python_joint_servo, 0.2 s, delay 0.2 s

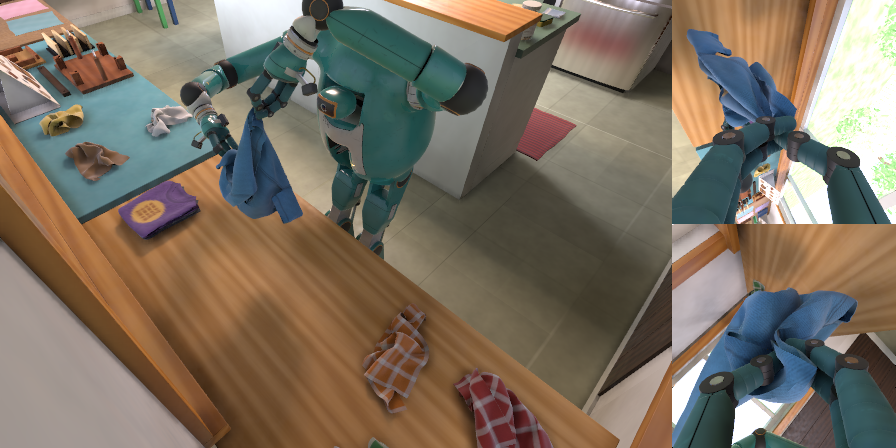R joints 58 49 -35 98 -72 55 0, 501 -26 1068, 13 89 -44, -67 -25 -70, 0, tips 0 -5 142, 12 8 144, -12 7 144. L joints 118 71 -67 95 -74 80 56, 503 145 1307, 50 -33 -81, 86 9 50, 0, tips 0 -2 140, 12 3 141, -12 -5 145. Torso joints 487. Base. Camera 884 777 1761, -46 -49 -74, -72 69 0
right.servo_j([1.015, 0.863, -0.614, 1.709, -1.257, 0.968, -0.008])
right.gripper.move(0.000)
right.move_thumb(0.000, -0.005, 0.142)
right.move_index(0.012, 0.008, 0.144)
right.move_middle(-0.012, 0.007, 0.144)
left.servo_j([2.062, 1.237, -1.176, 1.650, -1.284, 1.400, 0.978])
left.gripper.move(0.000)
left.move_thumb(0.000, -0.002, 0.140)
left.move_index(0.012, 0.003, 0.141)
left.move_middle(-0.012, -0.005, 0.145)
torso.move(0.487)
base.move(0.000, 0.000, 0.000)

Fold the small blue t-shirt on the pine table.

right.servo_j([1.100, 0.910, -0.602, 1.751, -1.311, 1.031, -0.125])
right.move_thumb(0.000, 0.014, 0.130)
right.move_index(0.012, -0.009, 0.136)
right.move_middle(-0.012, -0.010, 0.136)
left.servo_j([2.005, 1.293, -1.169, 1.685, -1.244, 1.348, 0.945])
left.move_thumb(0.000, -0.018, 0.129)
left.move_index(0.012, 0.014, 0.135)
left.move_middle(-0.012, 0.014, 0.134)
